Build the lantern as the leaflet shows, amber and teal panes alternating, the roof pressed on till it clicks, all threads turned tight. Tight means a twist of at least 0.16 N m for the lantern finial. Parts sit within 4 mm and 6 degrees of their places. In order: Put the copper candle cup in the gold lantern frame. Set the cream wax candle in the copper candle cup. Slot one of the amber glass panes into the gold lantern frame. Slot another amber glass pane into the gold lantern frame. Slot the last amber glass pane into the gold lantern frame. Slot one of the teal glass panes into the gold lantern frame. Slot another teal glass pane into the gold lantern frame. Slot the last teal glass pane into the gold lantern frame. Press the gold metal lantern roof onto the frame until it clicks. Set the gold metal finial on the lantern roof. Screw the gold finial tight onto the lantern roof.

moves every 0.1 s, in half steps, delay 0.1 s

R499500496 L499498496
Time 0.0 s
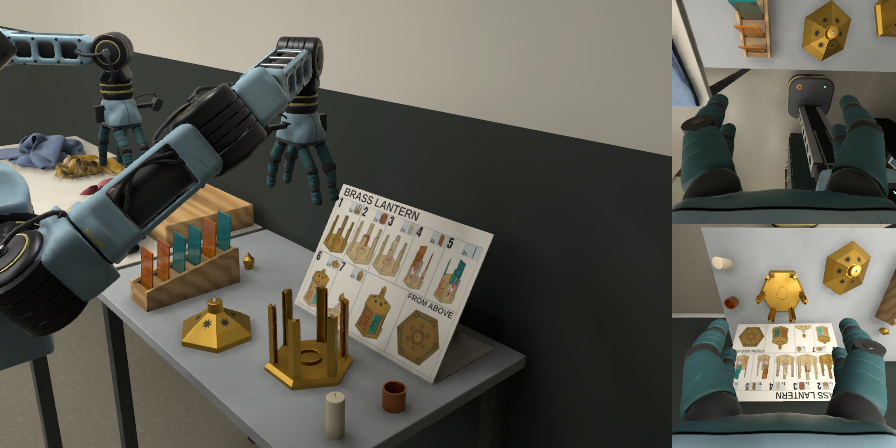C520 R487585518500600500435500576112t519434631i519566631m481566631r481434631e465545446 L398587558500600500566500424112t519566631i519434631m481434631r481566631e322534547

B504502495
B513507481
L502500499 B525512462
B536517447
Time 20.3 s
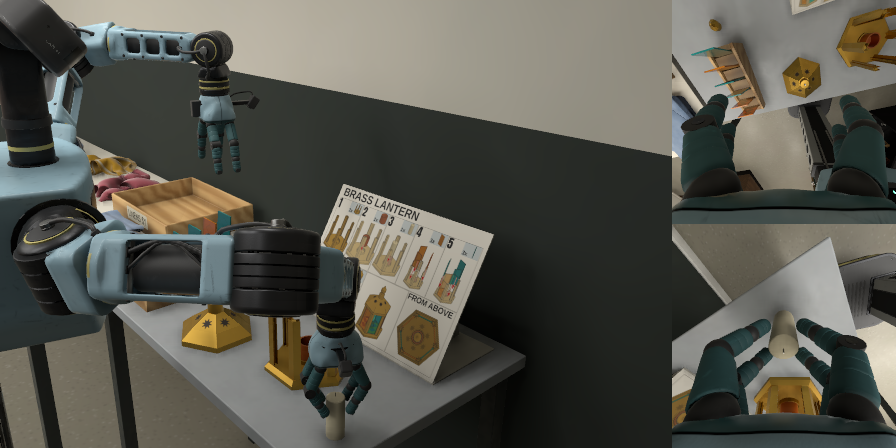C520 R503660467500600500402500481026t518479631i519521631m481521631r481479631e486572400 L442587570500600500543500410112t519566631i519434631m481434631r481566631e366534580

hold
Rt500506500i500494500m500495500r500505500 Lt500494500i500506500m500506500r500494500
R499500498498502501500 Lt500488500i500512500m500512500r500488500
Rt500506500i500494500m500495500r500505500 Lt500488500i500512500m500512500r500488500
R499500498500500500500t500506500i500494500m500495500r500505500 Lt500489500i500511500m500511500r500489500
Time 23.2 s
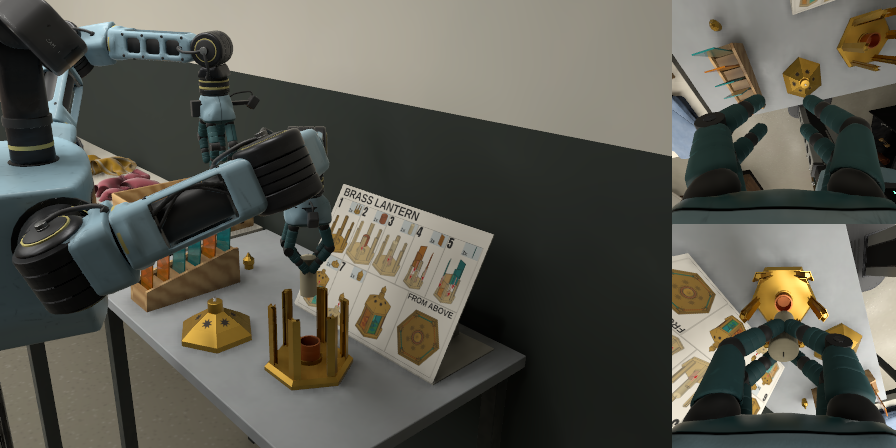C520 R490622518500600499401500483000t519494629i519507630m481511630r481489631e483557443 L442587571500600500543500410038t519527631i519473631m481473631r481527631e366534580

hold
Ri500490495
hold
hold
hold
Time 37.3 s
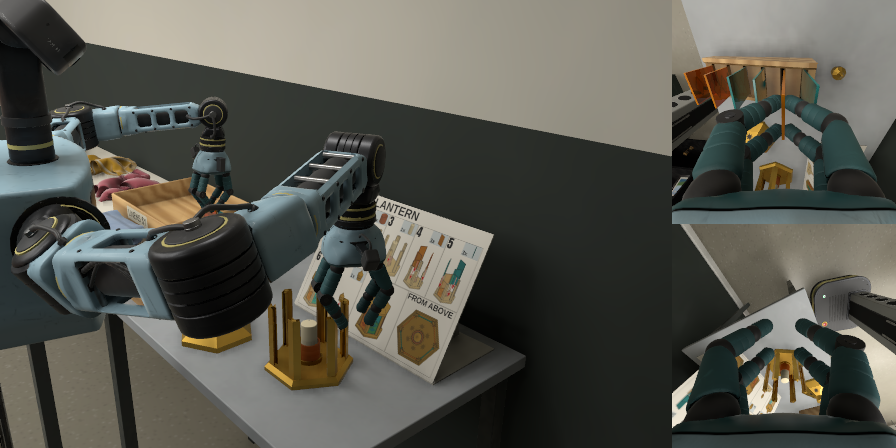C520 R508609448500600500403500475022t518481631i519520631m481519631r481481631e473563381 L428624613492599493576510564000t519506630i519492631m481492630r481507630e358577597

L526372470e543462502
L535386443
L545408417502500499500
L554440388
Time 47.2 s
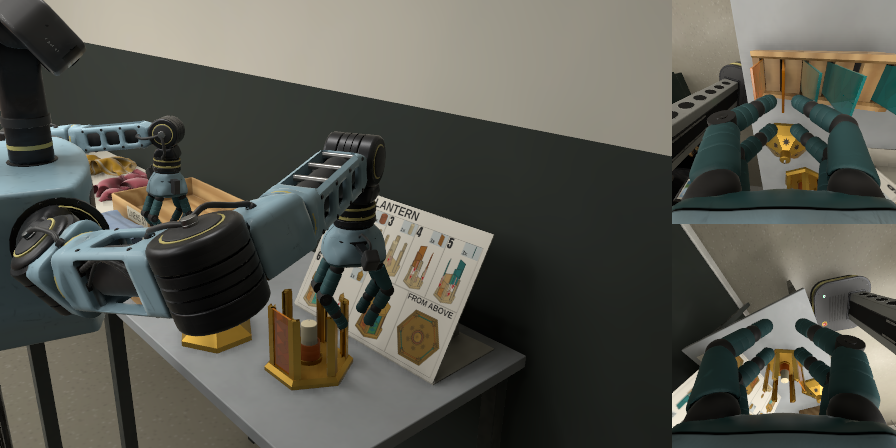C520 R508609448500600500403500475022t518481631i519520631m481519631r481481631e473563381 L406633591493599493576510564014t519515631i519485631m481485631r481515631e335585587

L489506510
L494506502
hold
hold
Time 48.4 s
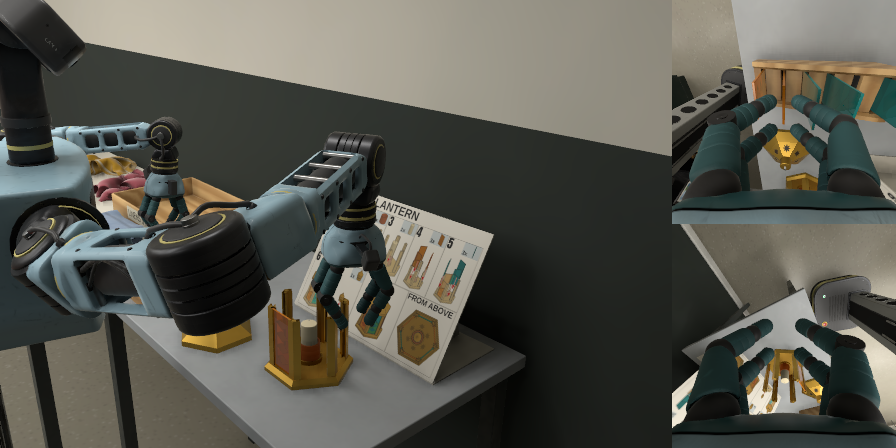C520 R508609448500600500403500475022t518481631i519520631m481519631r481481631e473563381 L404634593492599493576511564014t519515631i519485631m481485631r481515631e333586586

hold
L497506499
L497516497
L494530496
L494538496
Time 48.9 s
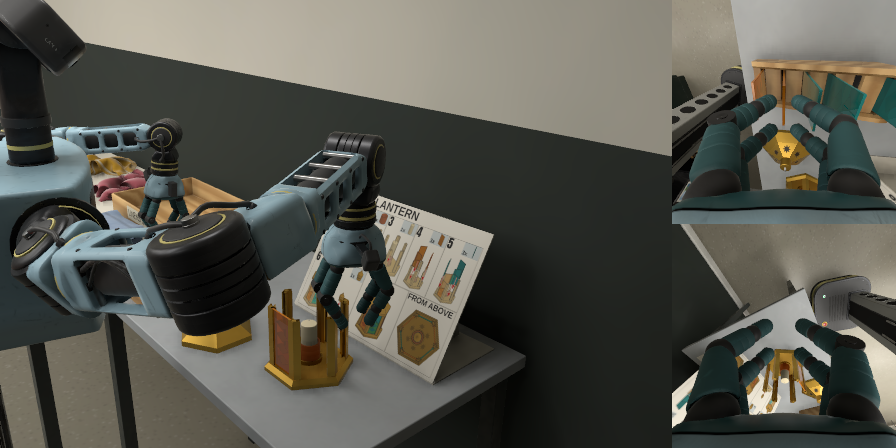C520 R508609448500600500403500475022t518481631i519520631m481519631r481481631e473563381 L404636592492599493576511564014t519515631i519485631m481485631r481515631e333586586

L494538496
L497530497499500498500
L497518497
hold
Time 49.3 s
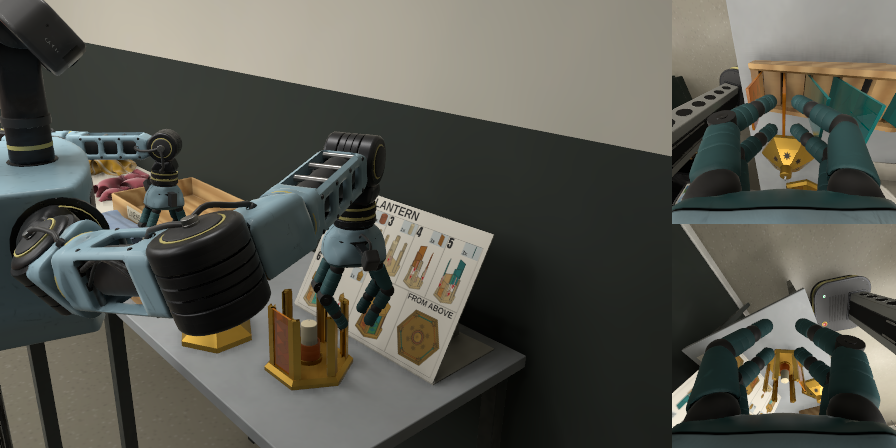C520 R508609448500600500403500475022t518481631i519520631m481519631r481481631e473563381 L403642592492599493576511564014t519515631i519485631m481485631r481515631e332586586

hold
hold
Lt500495500i500505500m500504500r500496500
hold
Lt500495500r500496500
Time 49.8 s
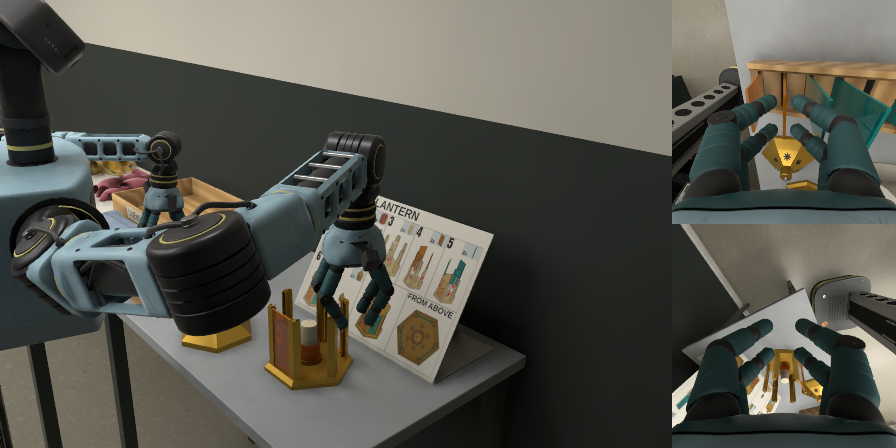C520 R508609448500600500403500475022t518481631i519520631m481519631r481481631e473563381 L403642592492599493576511564012t519514631i519486631m481486631r481515631e332586586

Lt500495500i500505500m500504500r500496500
Lt500495500i500505500r500496500
L499498498t500495500i500505500m500504500r500496500
L500488500t500500499i500499500m500504501r500496501
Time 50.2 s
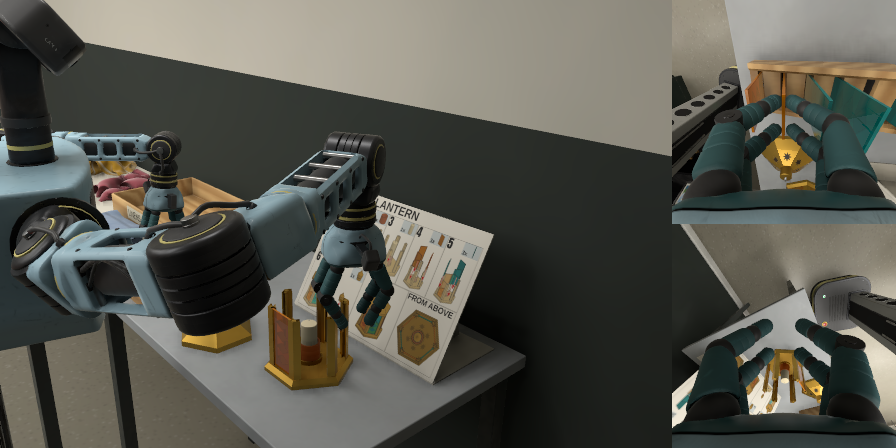C520 R508609448500600500403500475022t518481631i519520631m481519631r481481631e473563381 L403642592492599493576511564001t519508631i519491631m481490631r481510631e332586586

L500474500t500501499m500499500r500496500
L503450503t500495498i500508497m500504498r500496498
L505428502t500489496i500515494m500512494r500489494
L513408500t500486494i500521490m500519490r500483490
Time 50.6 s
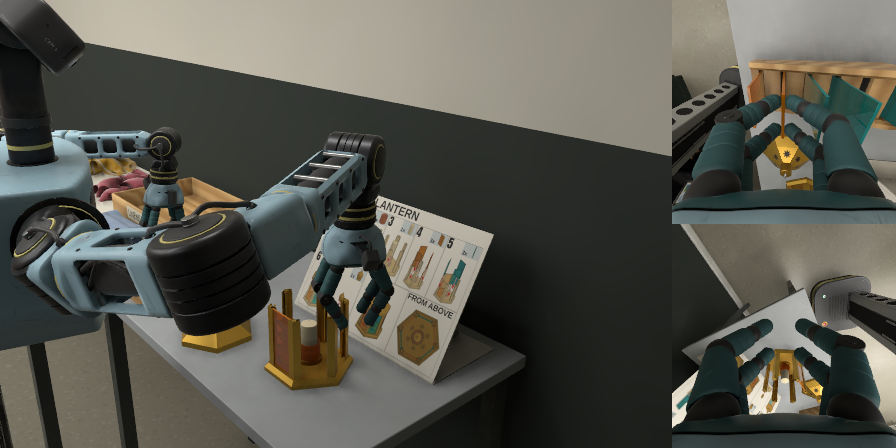C520 R508609448500600500403500475022t518481631i519520631m481519631r481481631e473563381 L404639592492599493576511564001t519508631i519490631m481490631r481507631e332586586

L525396491t500486493i500521489m500519490r500483490
L546396475500490500500m500518491
L570404457502480499500
L597424432502464499500t500487494r500484491
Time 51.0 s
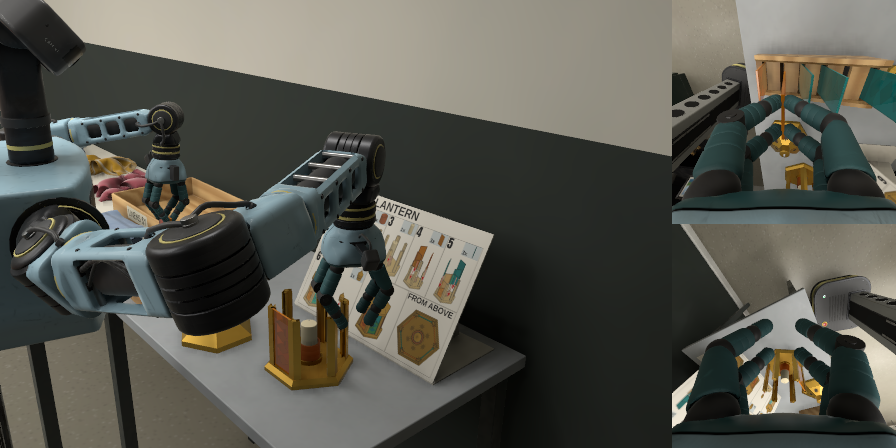C520 R508609448500600500403500475022t518481631i519520631m481519631r481481631e473563381 L407624592493599493575510565000t519506631i519492631m481492630r481506630e336584589

L616444413503454497500
L628466400503448497500e633440534
L633478394503446497500
L635486394503446497500
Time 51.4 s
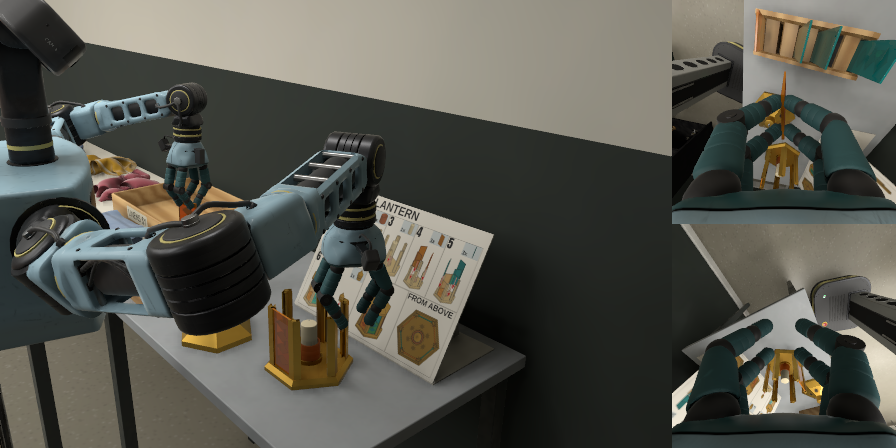C520 R508609448500600500403500475022t518481631i519520631m481519631r481481631e473563381 L424613580495600494560508580000t519506631i519492631m481492630r481506630e354576596

L634488392503446497500
L636490391505448496500
L636490391504448494500e656450462
L636490391504448494500e653454447
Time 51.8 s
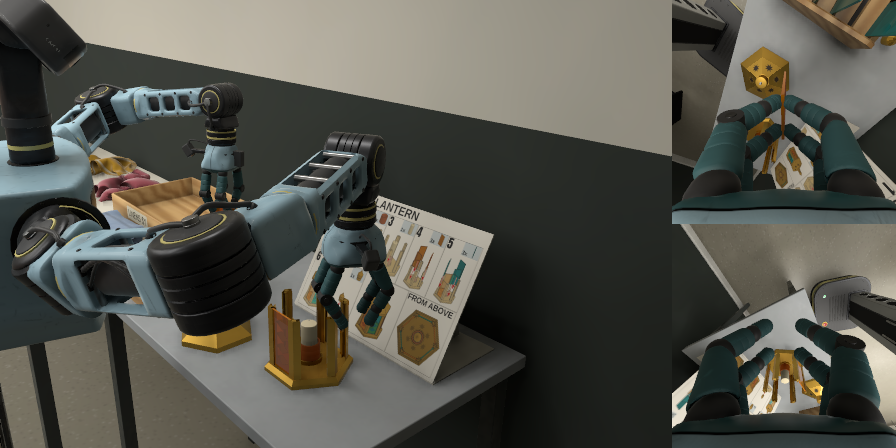C520 R508609448500600500403500475022t518481631i519520631m481519631r481481631e473563381 L446611564497600496534505594000t519506631i519492631m481492630r481506630e378567597

L634492392502448495500e648458432
L630492393503450497500
L624492400503452497500
L609494411505458496500
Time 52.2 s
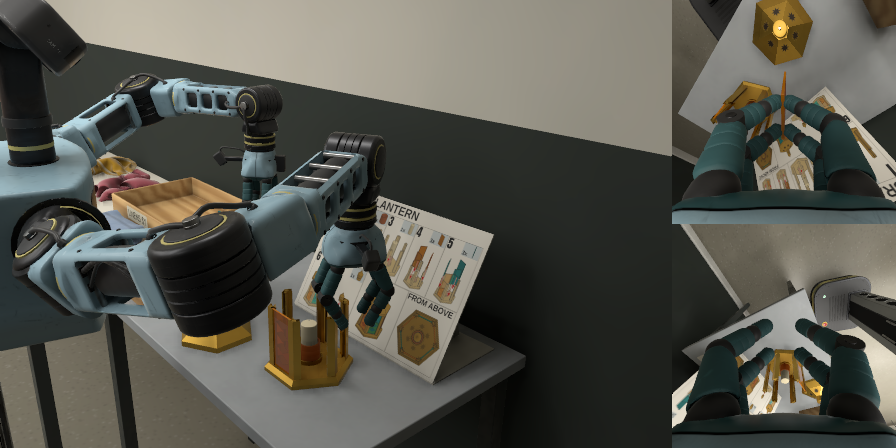C520 R508609448500600500403500475022t518481631i519520631m481519631r481481631e473563381 L471610546498600498504502600000t519506631i519492631m481492630r481506630e408558584

L589494427503464497500t500487493i500521488m500517491r500485492
L564496448503474497500
L543498466501482497500
L523502481
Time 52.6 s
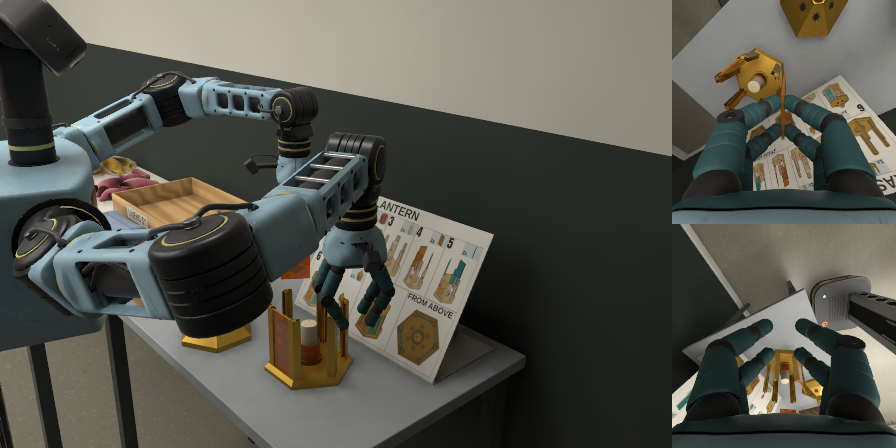C520 R509609448500600500403500475022t518481631i519520631m481519631r481481631e473563381 L484609536499600500487500599000t519506631i519492631m481492630r481506630e418557574

L510504492
L501506497
L498504501499498498500
hold
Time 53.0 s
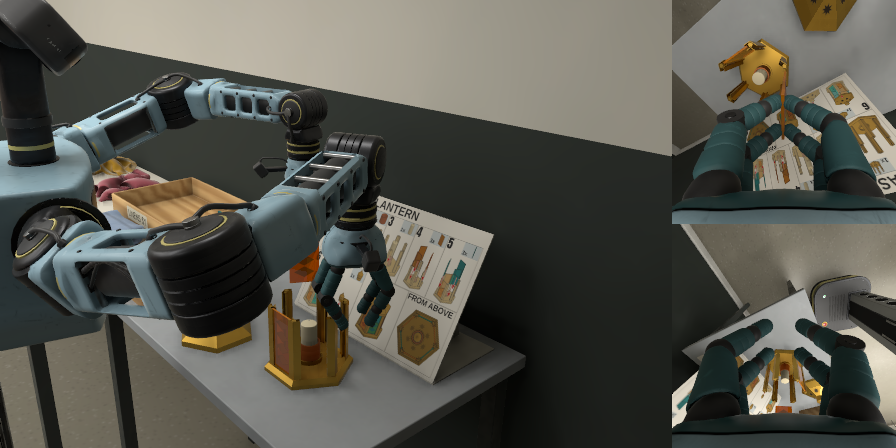C520 R508609448500600500403500475022t518481631i519520631m481519631r481481631e473563380 L487609533499600500482500598000t519506631i519492631m481492630r481506630e421557571

hold
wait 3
L494498502
hold
hold
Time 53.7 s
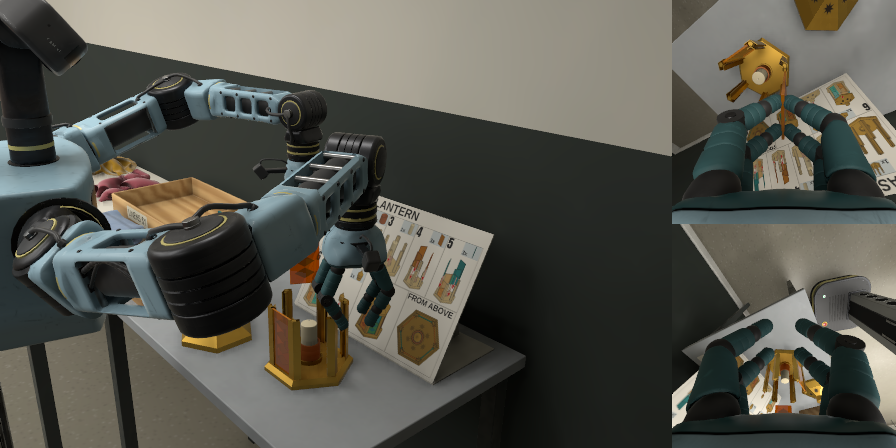C520 R509609448500600500403500475022t518481631i519520631m481519631r481481631e473563380 L487610533500600500482500598000t519506631i519492631m481492630r481506630e421557572

hold
hold
L498504505497502499500t500486493i500522488m500516492r500486493
L498510505495502498500
L498514505
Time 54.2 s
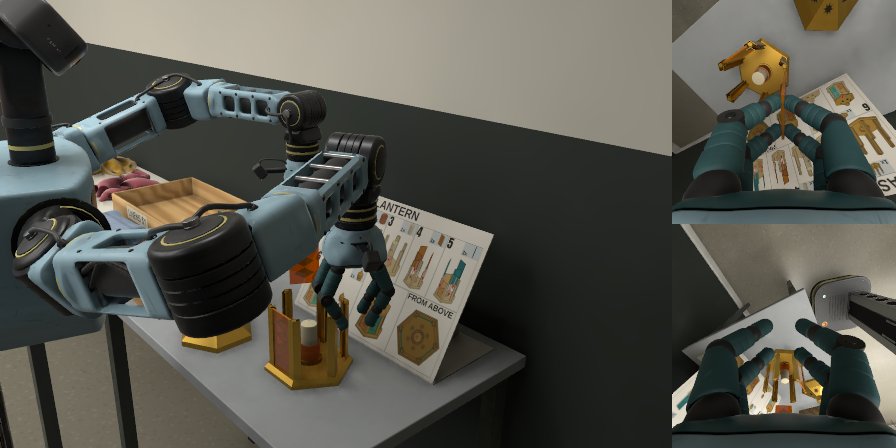C520 R509609448500600500403500475022t518481631i519520631m481519631r481481631e473563380 L487610534500600499482501598000t519506631i519492631m481492630r481506630e421557572

L497516503497502499500
L496516501
L498516501
L498514501
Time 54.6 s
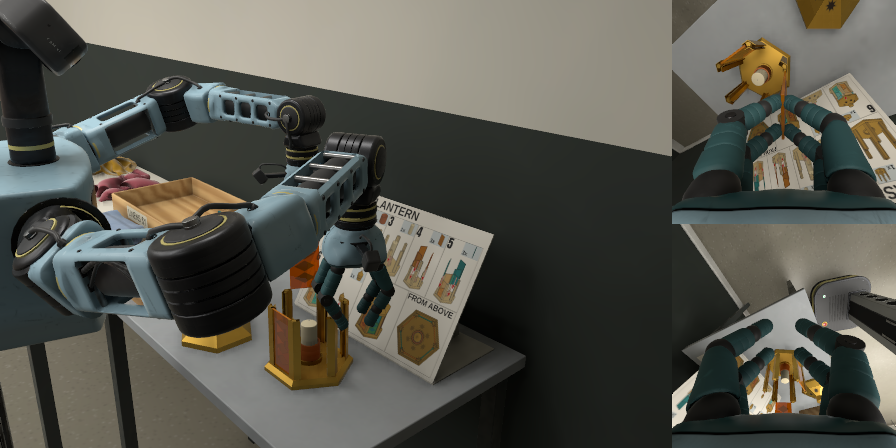C520 R508609448500600500403500475022t518481631i519520631m481519631r481481631e473563380 L487613534501600498483502599000t519506631i519492631m481492630r481506630e420559573

L498512501
hold
hold
hold
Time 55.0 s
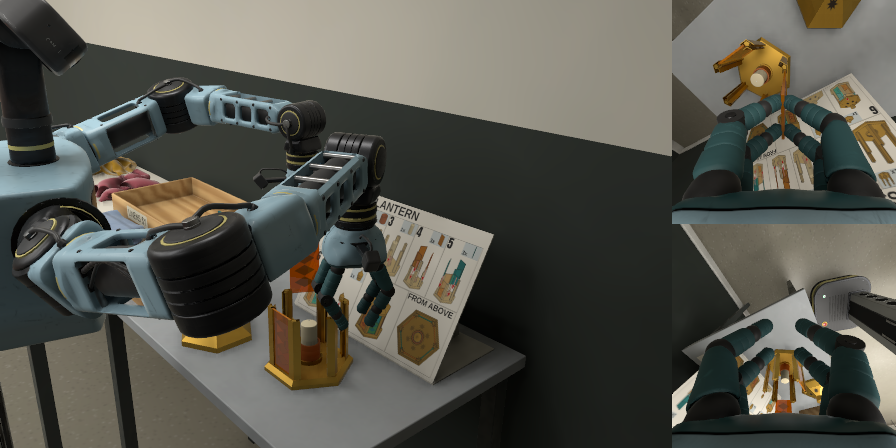C520 R508609448500600500403500475022t518481631i519520631m481519631r481481631e473563380 L487615534501600498483502599000t519506631i519492631m481492630r481506630e420560573

L496500501
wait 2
L498508501
L498520501
L498540501
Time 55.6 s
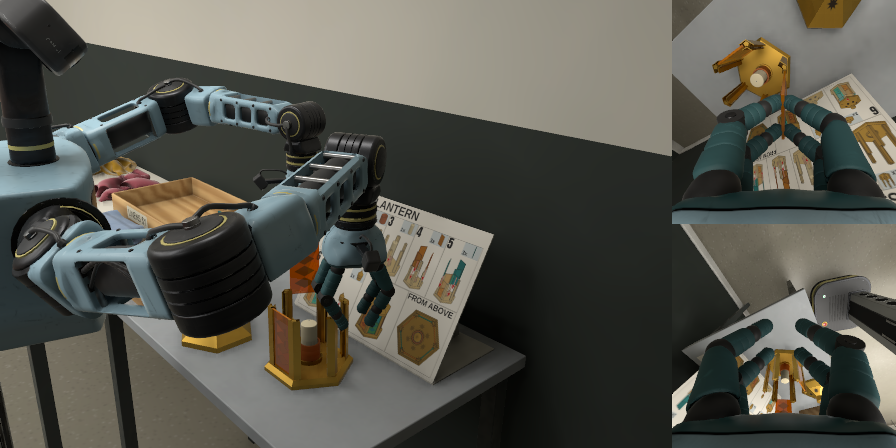C520 R508609448500600500403500475022t518481631i519520631m481519631r481481631e473563380 L487615534501600498483502599000t519506631i519492631m481492630r481506630e420560574

L496560501
L496580501i500523487r500487494
L496592501499500498500
L496594501
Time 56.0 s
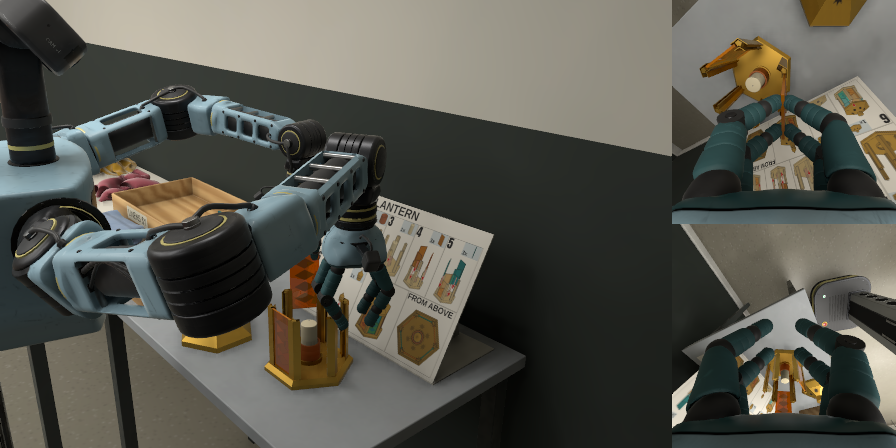C520 R508609448500600500403500475022t518481631i519520631m481519631r481481631e473563380 L487625534500600498483502599000t519506631i519492631m481492630r481507630e421563574

L496588501
L496572501
L498556501
L498538501
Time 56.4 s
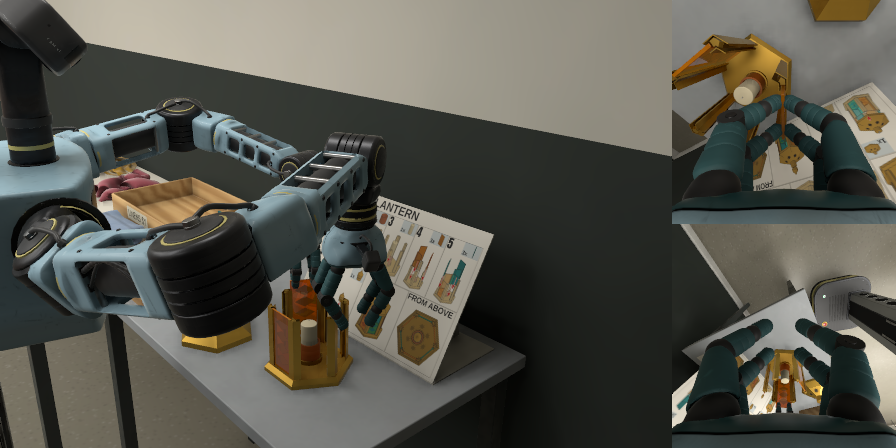C520 R509609448500600500403500475022t518481631i519520631m481519631r481481631e473563380 L487639534501600498483502599000t519506631i519492631m481492630r481507631e422570575

L498524501
hold
L498506501
hold
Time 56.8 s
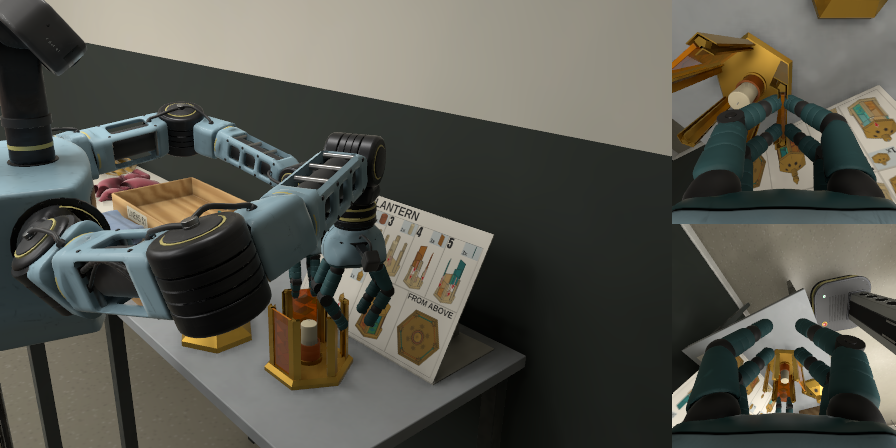C520 R508609448500600500403500475022t518481631i519520631m481519631r481481631e473563380 L487643534501600498483503599000t519506631i519492631m481492630r481507631e423572575

hold
Lt500492496i500512494m500508497r500493497
Lt501500500i500499500m500499500r500501500
Lt500502500i500498500m500498500r500502500
L498500501t500504500i500496500m500496500r500504500
L496490501t500508500i500494500m500493500r500507500
L496476501t500508500i500495499m500492500r500507500
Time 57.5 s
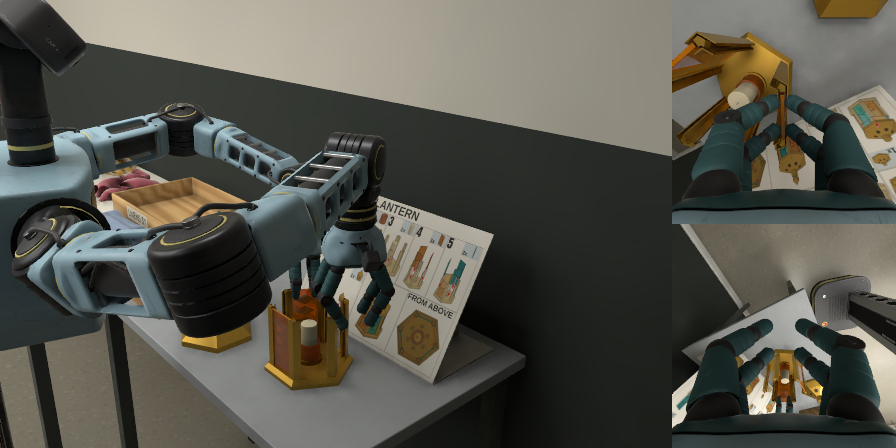C520 R509609448500600500403500475022t518481631i519520631m481519631r481481631e473563381 L487643534501600498483503599007t519510631i519487632m481488631r481511631e423572575

L495460504t500505500m500496500r500504500
L489452506i500499500m500500501
L472454516498502501500m500502500
L449460530498506501500
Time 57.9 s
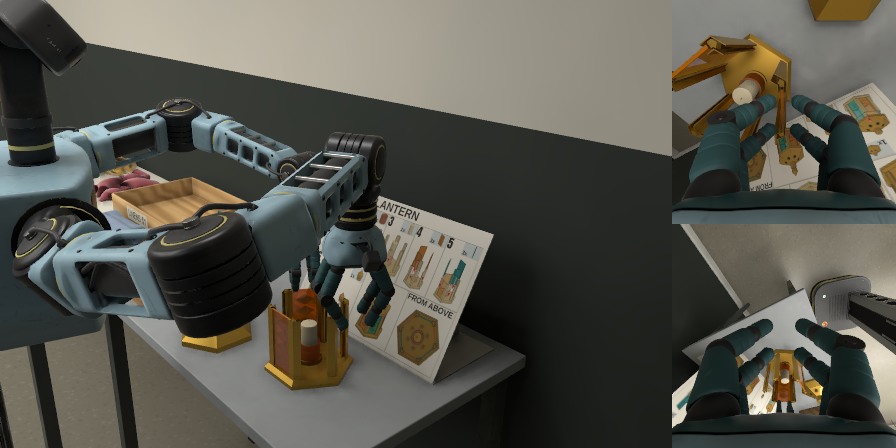C520 R508609448500600500403500475022t518481631i519520631m481519631r481481631e473563380 L487637534501600498483503599015t519515631i519484631m481484631r481515631e422570575

L419472547498522501500i500501500
L393482565498538501500e407488573
L372492576496548501500e385496578
L361498580497552503500
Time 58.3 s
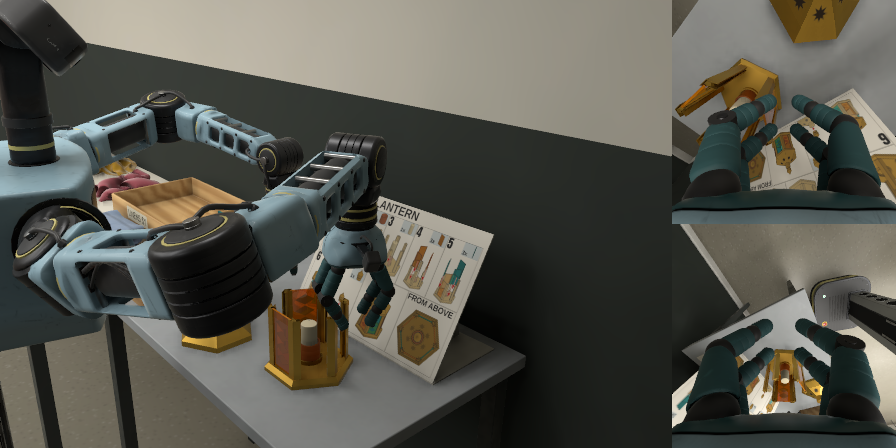C520 R509609448500600500403500475022t518481631i519520631m481519631r481481631e473563380 L475633542501600496496504600015t519515631i519485631m481485631r481515631e412567584

L355502582497550503500
L355504582497548503500
L355506582497548503500
L355506582497548503500
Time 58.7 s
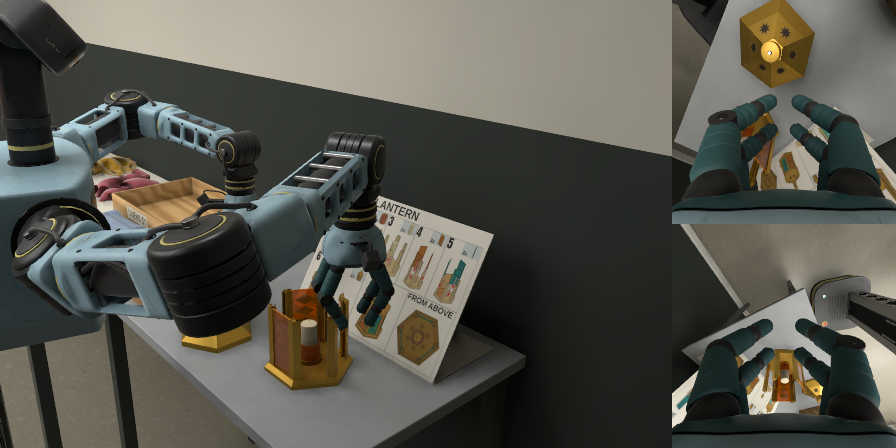C520 R508609448500600500403500475022t518481631i519520631m481519631r481481631e473563380 L452633555500600494523505597014t519515631i519485631m481485631r481515631e389569595

L355506582498548505500
L355506582498548505500
L354506580498548505500
L356506580498548505500
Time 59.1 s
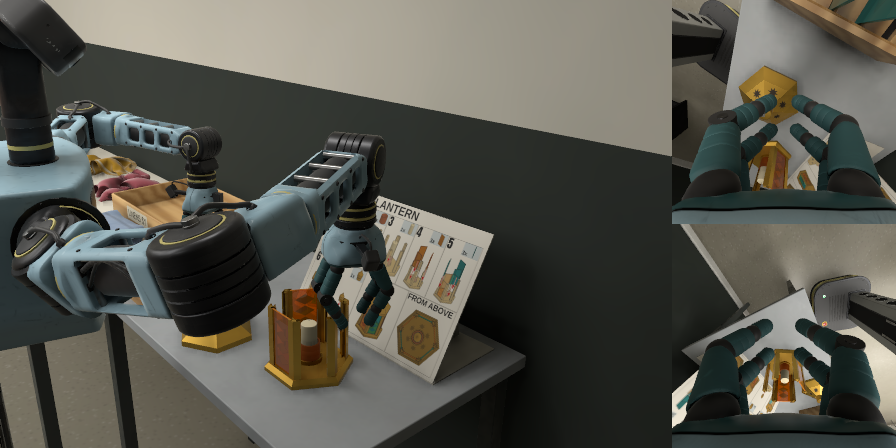C520 R508609448500600500403500475022t518481631i519520631m481519631r481481631e473563381 L427634569498600492550508586014t519515631i519485631m481485631r481515631e355578596

L362504578500546506500
L371504573500542506500e371552435
L386504563500536506500
L406504552499530504500
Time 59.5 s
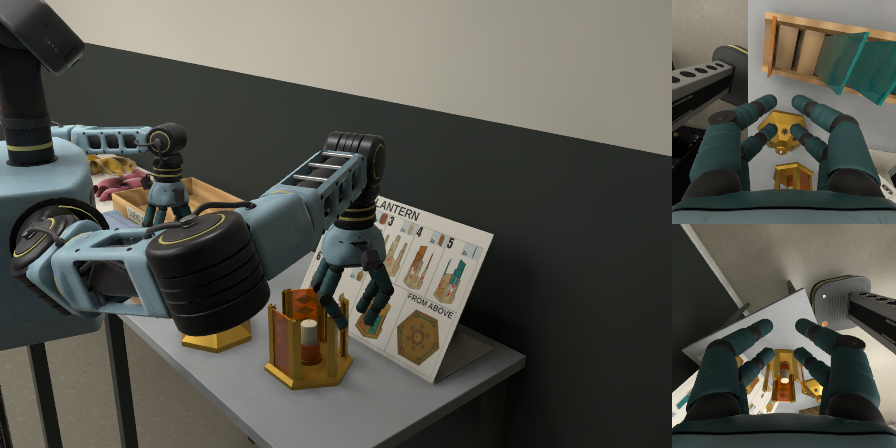C520 R508609448500600500403500475022t518481631i519520631m481519631r481481631e473563381 L408635580495600493567509574014t519515631i519485631m481485631r481515631e337584589

L430504537499524504500
L452502525501516504500
L473504514
L485504505501504502500
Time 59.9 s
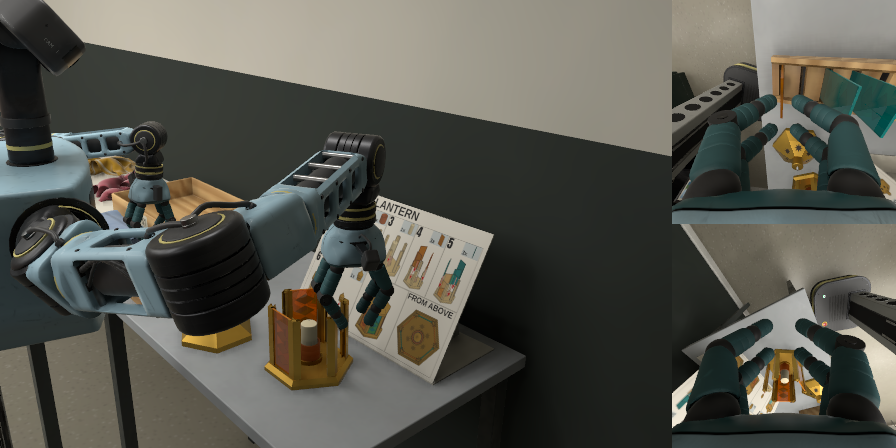C520 R508609448500600500403500475022t518481631i519520631m481519631r481481631e473563381 L397635586493599493575510565014t519515631i519485631m481485631r481515631e326589581

L494506500
hold
hold
hold
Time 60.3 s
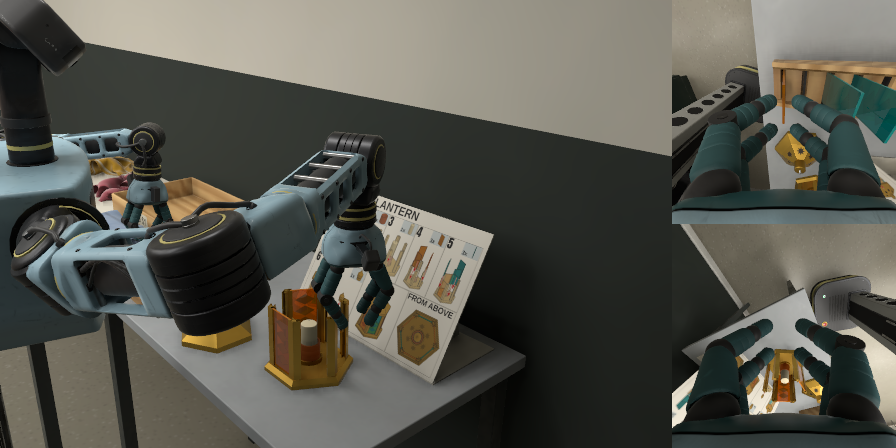C520 R508609448500600500403500475022t518481631i519520631m481519631r481481631e473563381 L396636586492599493576511564014t519515631i519485631m481485631r481515631e325589580

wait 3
L499500498
hold
hold
L499508496
L498516494
L495530493
L495538493
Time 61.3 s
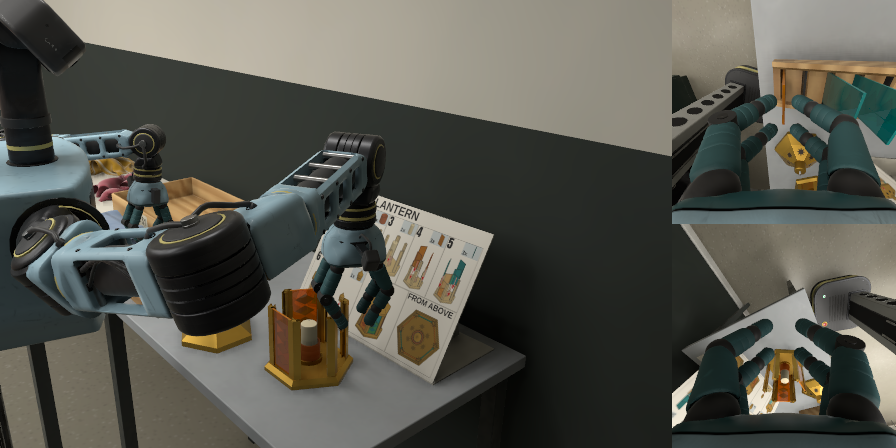C520 R508609448500600500403500475022t518481631i519520631m481519631r481481631e473563381 L396637586492599493576511564014t519515631i519485631m481485631r481515631e325589580

L496536495e494504496
L497530497e501508497
Le499506498
hold
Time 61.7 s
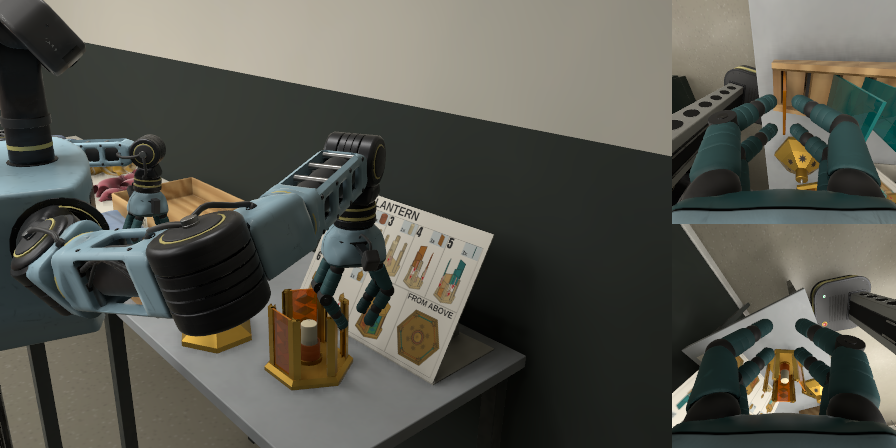C520 R508609448500600500403500475022t518481631i519520631m481519631r481481631e473563381 L396643585492599493576511564014t519515631i519485631m481485631r481515631e325589579

hold
hold
Lt500496500i500505500m500505500r500496500
hold
Lt500496500i500505500m500505500r500496500
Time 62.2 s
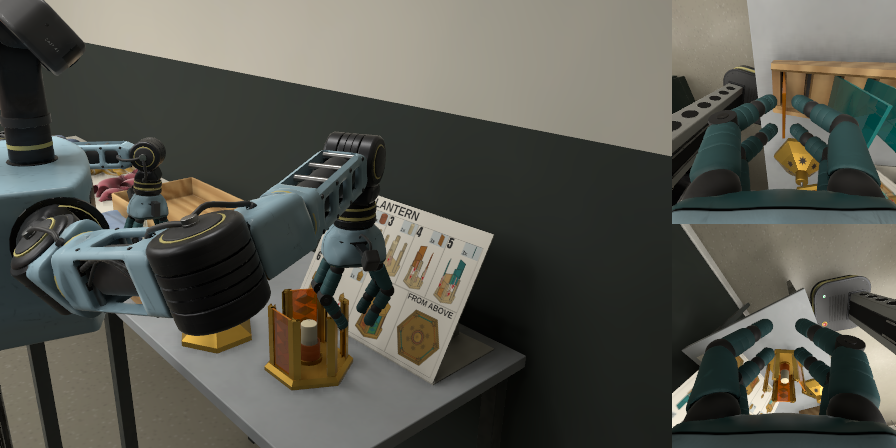C520 R508609448500600500403500475022t518481631i519520631m481519631r481481631e473563381 L396644585492599493576511564013t519515631i519486631m481486631r481514631e324590579

Lt500496500i500505500m500505500r500496500
Lt500496500i500505500m500505500r500496500
Lt500496500i500505500m500505500r500496500
L499488498t500499500i500502500m500501500r500499500
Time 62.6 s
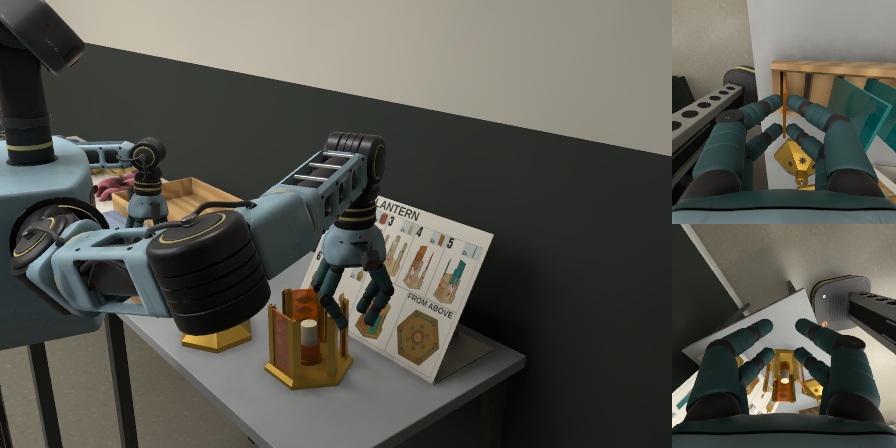C520 R508609448500600500403500475022t518481631i519520631m481519631r481481631e473563381 L396644585492599493576511564001t519509631i519492632m481492631r481509631e324590579

L500472500t500495498i500509496m500508496r500492497
L503448501t500491495i500516491m500515492r500485492
L506424504t500488494i500520489m500519490r500481490
L513400502m500518490
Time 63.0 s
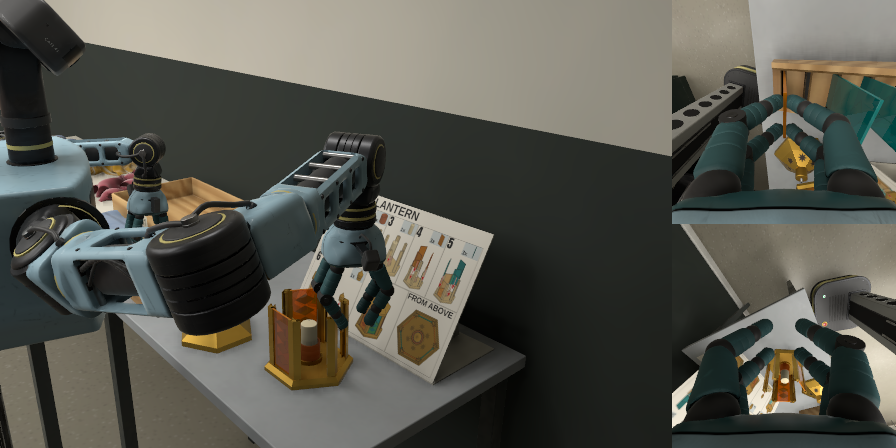C520 R508609448500600500403500475022t518481631i519520631m481519631r481481631e473563381 L396639585492599493576510564000t519508631i519494631m481493631r481508631e325589580

L524384496i500518490
L544378480500506500500
L567384462500512500500
L595404439502526499500
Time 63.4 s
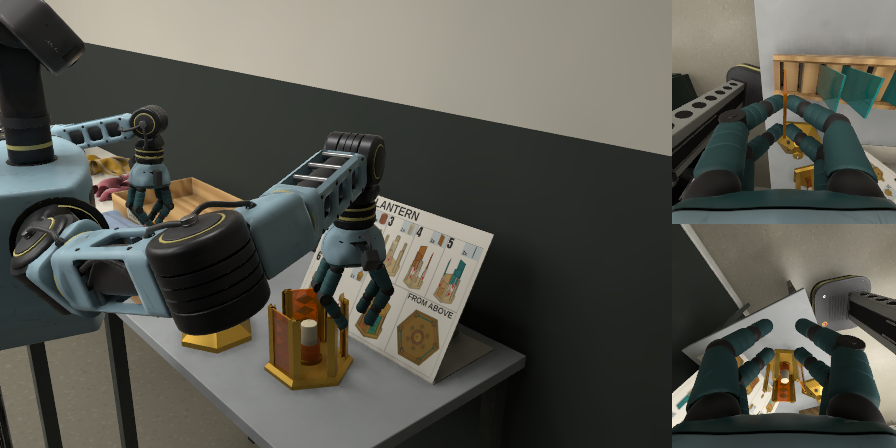C520 R508609448500600500403500475022t518481631i519520631m481519631r481481631e473563381 L400624585492599493576510564000t519508630i519494631m481494631r481508631e330587584

L618426421501536497500
L632450405501542497500
L640470396501544496500
L642480391501542496500e675426517
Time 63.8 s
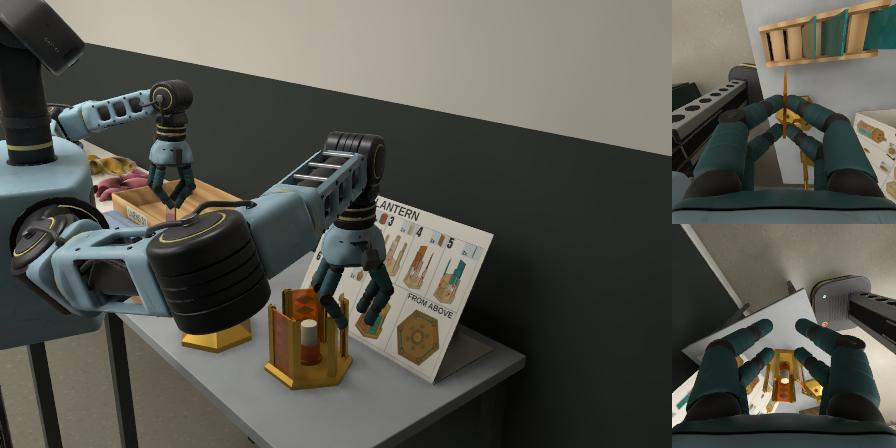C520 R508609448500600500403500475022t518481631i519520631m481519631r481481631e473562381 L417611575492600496586509551000t519508630i519494631m481494631r481508631e350577595

L642486391500542494500
L642488391500542494500
L642488391500542494500
L642488391500542494500
